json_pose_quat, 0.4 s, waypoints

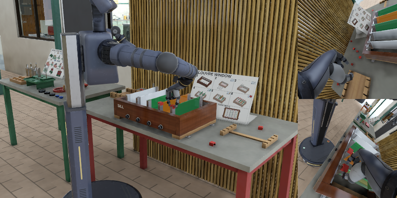R 391 -220 169, -2 -1 -100, -44 90 0, 19, tips 15 23 124, 15 68 126, 6 45 64, -10 42 57, -22 41 51. L 340 420 331, 0 0 -100, -95 30 0, 20, tips 15 -22 124, 15 -72 125, 6 -43 74, -10 -40 66, -21 -39 59. Base. Camera -256 -1725 683, 31 91 -28, 95 -32 -1
{"right": {"position": [0.391, -0.220, 0.169], "rotation": [0.010, 0.228, -0.974, 0.001], "gripper": 0.019, "thumb": [0.015, 0.023, 0.124], "index": [0.015, 0.068, 0.126], "middle": [0.006, 0.045, 0.064], "ring": [-0.010, 0.042, 0.057], "little": [-0.022, 0.041, 0.051]}, "left": {"position": [0.340, 0.420, 0.331], "rotation": [0.002, -0.592, 0.806, 0.000], "gripper": 0.020, "thumb": [0.015, -0.022, 0.124], "index": [0.015, -0.072, 0.125], "middle": [0.006, -0.043, 0.074], "ring": [-0.010, -0.040, 0.066], "little": [-0.021, -0.039, 0.059]}, "base": [0.000, 0.000, 0.000]}

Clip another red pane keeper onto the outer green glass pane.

{"right": {"position": [0.391, -0.221, 0.173], "rotation": [0.010, 0.226, -0.974, 0.001], "gripper": 0.021, "thumb": [0.015, 0.022, 0.124], "index": [0.015, 0.072, 0.125], "middle": [0.007, 0.044, 0.072], "ring": [-0.010, 0.040, 0.064], "little": [-0.021, 0.039, 0.058]}, "left": {"gripper": 0.021, "index": [0.015, -0.071, 0.125], "middle": [0.006, -0.043, 0.075]}}
